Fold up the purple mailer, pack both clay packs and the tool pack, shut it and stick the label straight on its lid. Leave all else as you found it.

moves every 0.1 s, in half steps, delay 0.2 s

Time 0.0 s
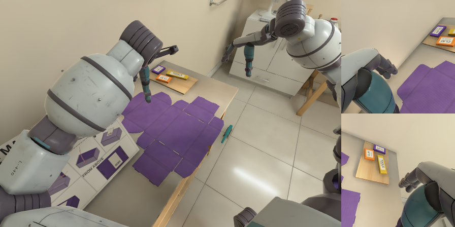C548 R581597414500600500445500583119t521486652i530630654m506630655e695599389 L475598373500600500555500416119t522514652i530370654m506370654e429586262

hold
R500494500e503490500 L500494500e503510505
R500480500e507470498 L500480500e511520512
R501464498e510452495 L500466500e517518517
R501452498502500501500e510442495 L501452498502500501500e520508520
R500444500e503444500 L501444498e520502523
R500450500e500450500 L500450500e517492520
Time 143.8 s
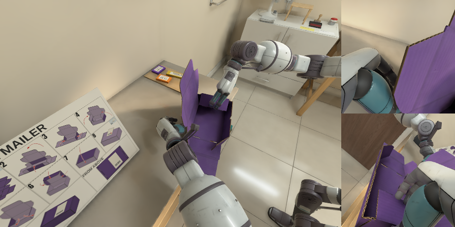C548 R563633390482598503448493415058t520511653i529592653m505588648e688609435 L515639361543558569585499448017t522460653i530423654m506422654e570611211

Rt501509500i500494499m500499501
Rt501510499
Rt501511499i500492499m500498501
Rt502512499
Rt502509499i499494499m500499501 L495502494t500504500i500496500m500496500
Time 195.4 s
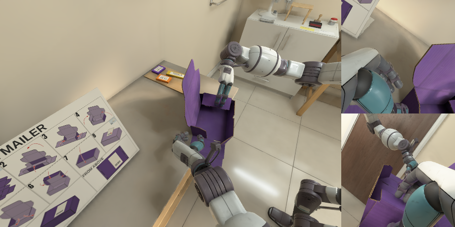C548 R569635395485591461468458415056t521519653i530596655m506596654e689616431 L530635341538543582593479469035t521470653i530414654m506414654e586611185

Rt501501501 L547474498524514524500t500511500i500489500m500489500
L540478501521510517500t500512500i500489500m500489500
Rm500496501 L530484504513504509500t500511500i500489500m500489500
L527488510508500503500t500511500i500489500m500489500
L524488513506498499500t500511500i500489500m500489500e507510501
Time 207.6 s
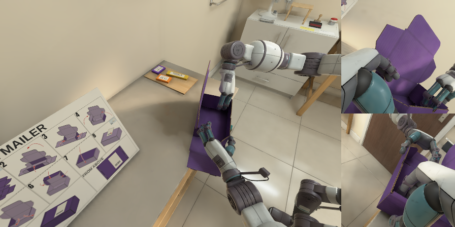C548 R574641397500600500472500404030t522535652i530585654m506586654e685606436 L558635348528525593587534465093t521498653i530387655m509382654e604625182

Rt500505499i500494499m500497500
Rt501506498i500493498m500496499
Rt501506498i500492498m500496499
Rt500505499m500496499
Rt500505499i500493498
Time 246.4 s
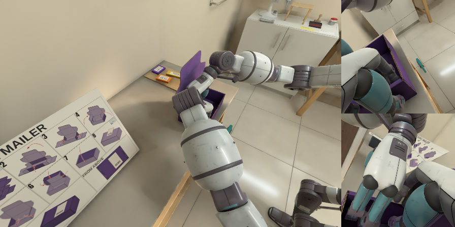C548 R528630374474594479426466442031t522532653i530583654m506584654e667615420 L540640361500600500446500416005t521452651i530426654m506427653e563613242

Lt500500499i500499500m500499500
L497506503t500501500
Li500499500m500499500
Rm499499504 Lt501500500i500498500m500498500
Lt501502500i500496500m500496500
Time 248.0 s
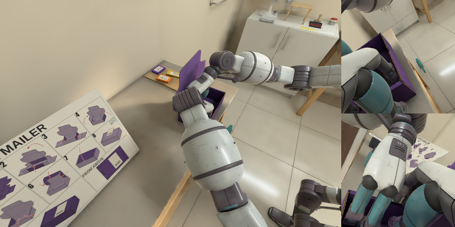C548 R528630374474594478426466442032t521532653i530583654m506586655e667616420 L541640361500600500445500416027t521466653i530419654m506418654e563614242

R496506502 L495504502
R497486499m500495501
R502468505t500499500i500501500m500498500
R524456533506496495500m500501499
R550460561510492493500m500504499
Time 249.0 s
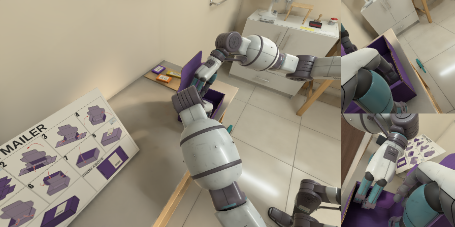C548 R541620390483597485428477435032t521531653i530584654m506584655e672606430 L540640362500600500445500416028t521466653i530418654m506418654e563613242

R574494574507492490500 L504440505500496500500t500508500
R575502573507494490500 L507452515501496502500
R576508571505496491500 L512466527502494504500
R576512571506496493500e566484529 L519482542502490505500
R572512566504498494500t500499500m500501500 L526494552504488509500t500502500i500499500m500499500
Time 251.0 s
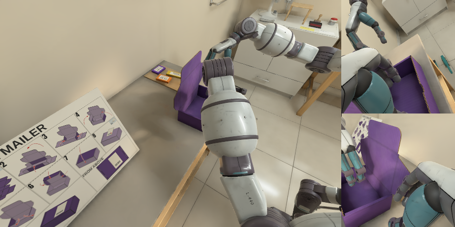C548 R567618436490590458402483488036t521530653i530586655m506586655e704603443 L550623385488599506464502407068t521486653i530398654m506398654e562612257

R488498523480530496500
R488500523480530496500
R488502521480532496500t500499501m500501500
R489500520481532498500
R489500520481530498500t500499500
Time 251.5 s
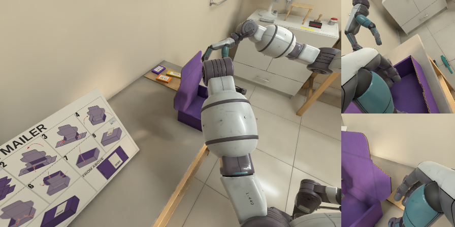C548 R562617442478581445403489522037t521530653i530587655m506587655e707604443 L550623385488599506464502407068t521486653i530398654m506398654e562612256

R487500519481528498500
R482500519479526498500
R472506515474516505500
R464512512471506513500i500501500
R457516513469502519500
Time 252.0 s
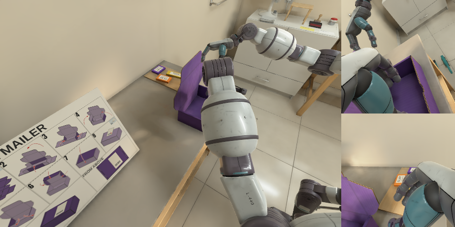C548 R558617447465570438413499549038t521528653i530587655m506588655e709606442 L550623385488599506464502407068t521486653i530398654m506398654e562612256

R456514514470500520500e455534468
R457514511470500520500
R460512509471502518500
R476510505481502511500
R492504502
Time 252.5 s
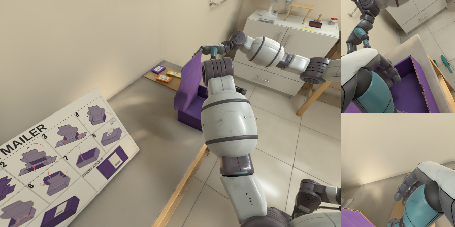C548 R547618450455543422414500551039t521528653i530588655m506588655e697615434 L550623385488599506464502407068t521486653i530398654m506398654e562612257

hold
hold
R500500500500500500500
hold
L501520502
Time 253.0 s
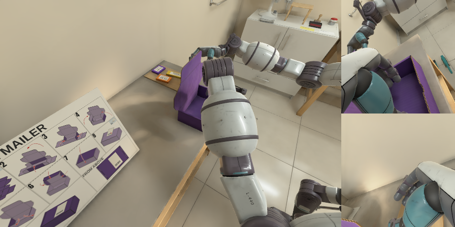C548 R543619450452534419414500551039t521528653i530588655m506588655e693618431 L550623385488599506464502407068t521486653i530398654m506398654e562612257

L503552507
R492502486 L503576512500498500500
R479502463496500502500 L504580514
R470504443 L504572509
R467504438497498503500 L500552504
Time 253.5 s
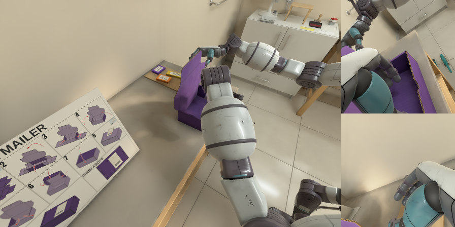C548 R543619450452534419414500551039t521528653i530588655m506588655e693618431 L551632386488599506465502406068t521486653i530398654m506398654e564616256

R474502453497498503500 L500538500
R487502477 L500534500
R510502493e518502505 L500528500
R536504492 L499528498t501500501
R547506483t500499500
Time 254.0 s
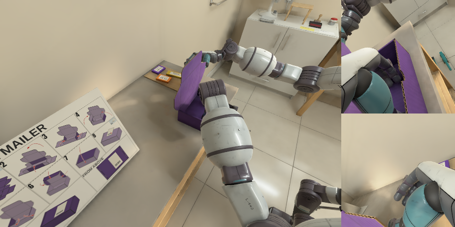C548 R536619437452531418413500550039t521528653i530588655m506588655e689622426 L551645388487599506465502406068t521487653i530398654m506398654e568620256

R545502473
R535502462 Lt502499501
R526502455t501498501
R507502448t502495501 Lt503499501i500498501
R487502447t502492502
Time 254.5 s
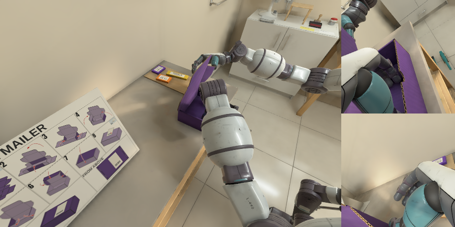C548 R547620431452531418414500551036t520532652i530588655m506588655e703625428 L551645388487599506465501406068t520487653i530399654m506398654e568621256

R471500445t502491502
R460496452t502494501 L497528499
R464494466t501504500i500497500m500496500e477494497 Lt504499500
R476498482t501506499i500498500m500499500 Li501497500
R489502494t500510498i500497499m500498499
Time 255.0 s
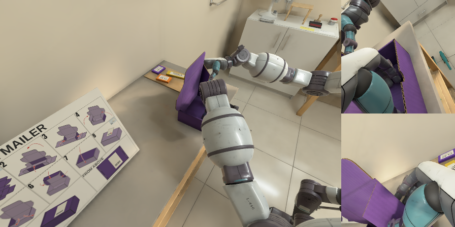C548 R545619417452531418414500550042t521525654i530588655m506588655e702627425 L551645387487599506465501406068t520486654i529398655m506398654e568621256

R492504497
R490502498t500506499i500497499m500498499 Lt504499500
R490502498m500499500
R490502498t501503500i500499500
R490502498
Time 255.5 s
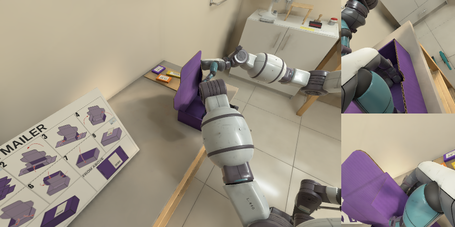C548 R542618414452531418413500550031t521533652i530584654m506585654e700626425 L551645387487599506465501406068t521486653i530398655m506398654e568620256

R490502498t501503500i500499501m500499500
Ri500499500 Lt504499501
Rm500498500 Lt505499501i500497500
Rt501503500i500498500m500498500
hold
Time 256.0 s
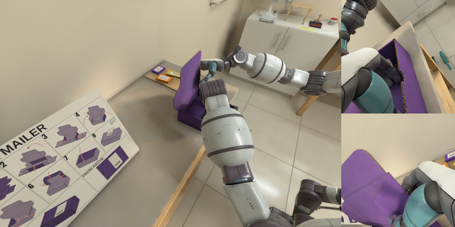C548 R540618413452531418414500550026t521536652i530582654m506583654e699626425 L551645387487599506465501406068t521487653i530398655m506398654e568620256

Rm500499500
Rt501503499i500498500m500498500
hold
Rt501503500i500498500 Li500496500
Rt500504499i500498499m500499500
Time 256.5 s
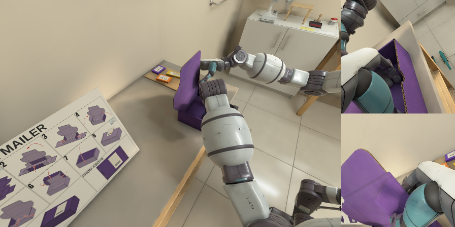C548 R540618413452531418414500550022t521538652i530580654m506581654e699626425 L551645387487599506465501406068t521486653i530398654m506398654e568620256

Rt501505499i500497499m500498500 Lt505499500
R494504505t501506499i500496499
Rt501506498i500496499m500498499
R495504504t501507498i500496499m500498499 Li500497501
Rt500507498i500496499 Lt506499501
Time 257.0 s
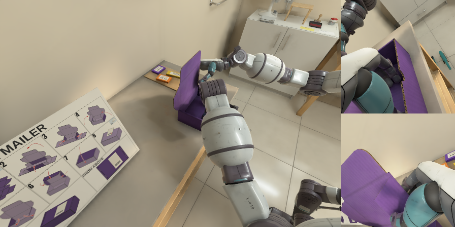C548 R540618413452531418414500550016t522541652i530577653m506578654e698626425 L551645387487599506465501406068t521486653i530397654m506398654e568620256

Rt500506499i500495499m500498500
Rt500506499
Rt500506499i499494499m500498500
Rt500507498i499494498m500497499
Rt500508498i500493498m500497499
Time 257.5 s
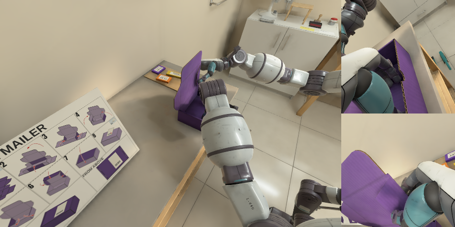C548 R540618413452531418414500550009t522546651i530575653m506576653e698626425 L551645387487599506464501407068t521486653i530398655m506398654e568620256

Rt501509498i500493498m500497500
Rt501510497i500492498m500497500
Rt501511496i500491497m500496499 Li500496500
Rt501513496i500489497m500495499 Lt506500500
Rt501514495m500495498
Rt501515495i499488496m500495498
Rt501517494i499487496m501494498 Li500496500
Ri499487495
Rt502519493i499486495m501493497
Rt502517494i500488496
Rt501507498i500495499m500497499 Li500496500
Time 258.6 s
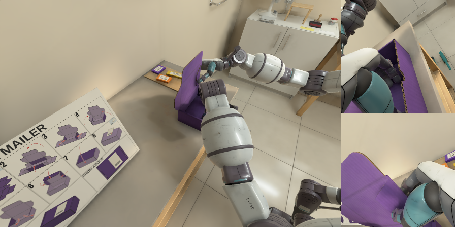C548 R540618414452531418414500550003t522548652i530572654m506572653e698626425 L551645387487599506464501407068t521486653i530398655m506398654e568620256

Rt500499500i501500500m500501500 Lt506500501
Ri500501500
Rm500501500
Rt500500499i500501500m500501500
Rt500498500i500502500m500503500
Rt500492500i500507500m500506500
Rt500486501i499512500m500510501
Rt500481501i500513500m500511501
Rt500482500i500509500m499510500
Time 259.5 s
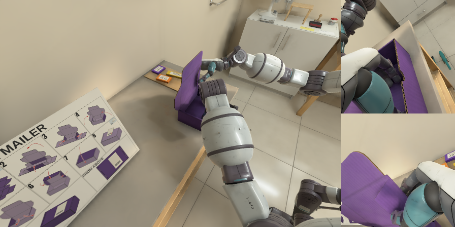C548 R540618414452531418414500550013t522543652i530576654m506576654e698626425 L551645387487599506464501407068t521486653i530398655m506398654e568620256

Rt500486500
hold
R496504502t500497500
Rt500501500
Rt500503500
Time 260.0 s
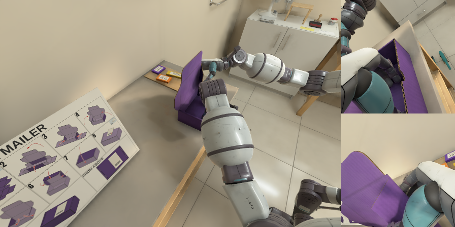C548 R540618414452531418414500550050t521519653i530589654m505589654e698626425 L551645387487599506464501407068t521486653i530398655m506398654e568620256

Rt500505500
Rt500506500
Rt500506500
Rt500506500
Rt500506500
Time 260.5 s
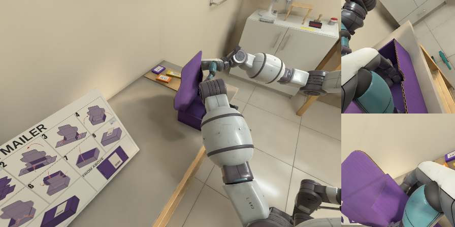C548 R540618414452531418414500550048t521521653i530589654m505589654e698626425 L551645387487599506464501407068t521486653i530398655m506398654e568620256

hold
Rt500504500
R502504510 Lt507500500
R508504518
R512506521
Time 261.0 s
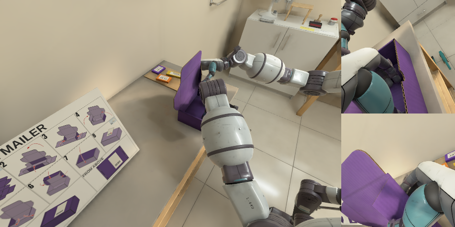C548 R540618414452531418414500550042t522527653i530589654m505589654e698626425 L551645387487599506464501407068t521486653i530398655m506398654e568620256

R512506521
R511506519
R507504516
R505504515t499500500
R505504515t499499500i500501500m500501500
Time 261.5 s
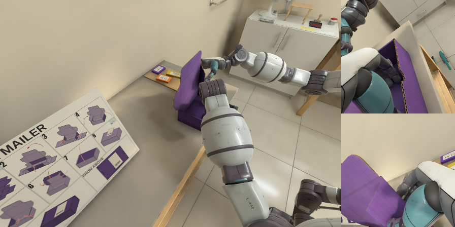C548 R543618418452531418414500550041t522528653i530589654m505589654e701626426 L551645387487599506464501407068t521486653i530398654m506398654e568620256

R504504514t500494500i500505500m500505500
R501504513t500493500 Lt507500501
R500504513 Li499496500
R500504513t500498500
R500504513
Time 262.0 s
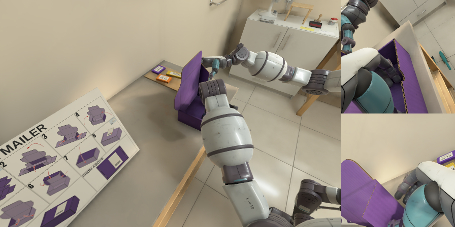C548 R545618421452531418414500550047t521525653i530592654m505592654e702626426 L551645387487599506464501407068t521486653i530398654m506398654e568620256

R500504513t500499500i500501500m500501500
R498502514t501496500i500504500m500504500
R499502516t501494500i500507500m500507500 Lt506500501
R514500526 Li500497501
R535498543t500497500 L499526498t504500501i501499501m500501501
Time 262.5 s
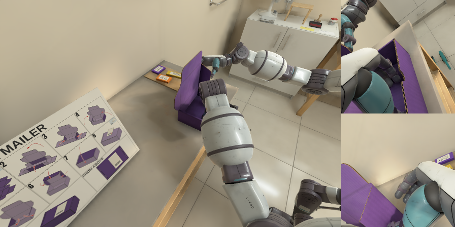C548 R546618425452531418414500550055t521520653i530595654m505596654e702625427 L551645388487599506464501407069t521486653i529397654m506398654e568620256

R546496554 L499490498t501498500i501502500
R550494552e542486520 L499446498t500494499i500505499m500502500
R557496523510500493500e557476529 L497402499t499488498i500508499m500503499
R566500485524500485500 L498388496t499501500i500501500m500501500
R571502463533500481500 L487414471501498497500
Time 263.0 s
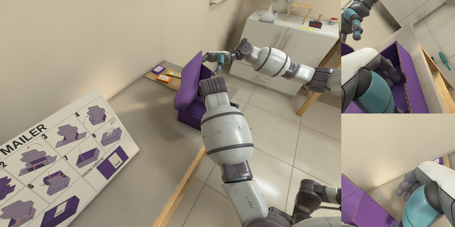C548 R555617435452531418414500551066t522515653i530601654m505601654e710624430 L551640387488599506465501406064t523484654i530399655m506399655e566619256

R570504461535498480500 L468452440501498493500t499505500i500499500m500501500
R558506464532494483500 L453480416499498489500i500499500m500501500
R544506467529490487500t500499500 L446490406499498487500i500501500e493484422
R523504474527480492500 L444492402499498487500e496482418
R505502482523470496500 L445492404499498487500t500499500m500501500
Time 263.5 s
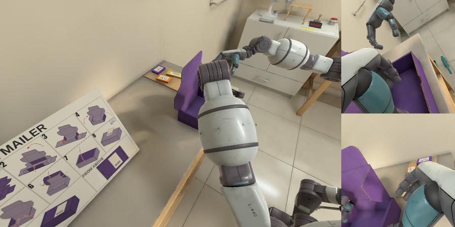C548 R572618430458556429414500550066t522515653i530601654m505602654e729613439 L547621379490599507466503406062t521483653i530401654m506400654e561611249

R495502485522466499500 L448494411499494487500i500501500
R493502484520466500500 L452496423501490488500
R493500485520468500500 L465498448501480488500t500498500i500502500
R494500483520468500500 L478496477501470488500t500499500i500501500
R495500485520466500500 L486498493501466488500t500498500i500501500m500501500
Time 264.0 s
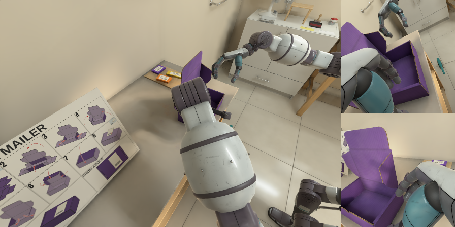C548 R576620423477575438404493526066t521514653i530601654m505602654e725608442 L532618352502600508471508405060t521482653i530402654m506401654e562608229

R494500483520466500500 L488498497501464488500t500495500i500503500m500502500
R494502483522468499500 L487498495501462488500t500499500i500501500
R496502482522468499500 L488498492501462488500t500498500i500502500
R496500482521468502500 L488498492502464490500t500501500i500500501m500501500
R496500482521468502500i500501500 L488498492502464490500i500501500
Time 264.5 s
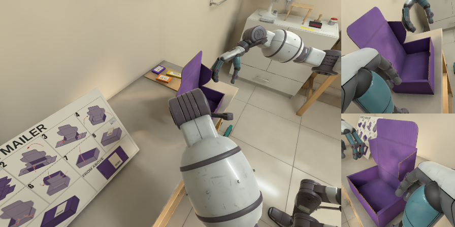C548 R575621419495586449401490494066t522514653i530601654m505602654e713606443 L527617348510599511504510401055t522479653i530404655m506403654e564609222

R494500483520468500500 L489498494502464490500t500499500i500501500
R494502483520468500500e458478504 L489498494501464488500t500495500i500504499m500502500
R496502482522468499500 L489500494503464488500t500499500i500501500
R496502477522468499500 L486498493504464489500t500498500i500503500
R486502469521468503500m501501500 L488498492502462490500t500501500i500499500m500501500
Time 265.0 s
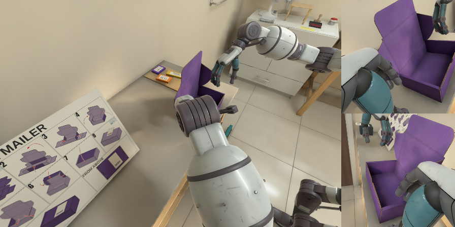C548 R575621415507594467407493463067t522514653i530602654m505602654e703602443 L524617347516597517538509408052t522478653i530406655m506404654e567610218

R472502462521470508500 L488498492502462490500i501500500
R454506448522474514500 L489498494501464488500i500499500m500501500
R440506437522478519500 L489498494501464488500i500501500
R435508431523478520500 L489500494502464490500t500499500
R433508431522478523500 L489500494502464490500t500495500i500504500m500501500
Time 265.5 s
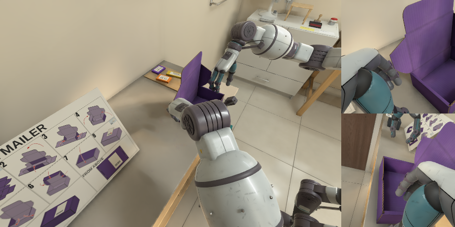C548 R569622407507599489422499438067t521514653i530602654m506602654e691600441 L521616345519595526569506427050t522477653i530407655m506406654e569613215

R444524440518480520500 L479498498508472488500t500498500i500501500m500502500
R457548454513486514500e472518478 L466500507517484484500t500497500i500502500
R472578469508492507500e491528480 L456502514527492481500t500501500i500499500m499500500
R485596482 L450504516531498481500t499500500i500501500m499500500
R496584491 L448506517534500482500t500496500i500503500m500502500
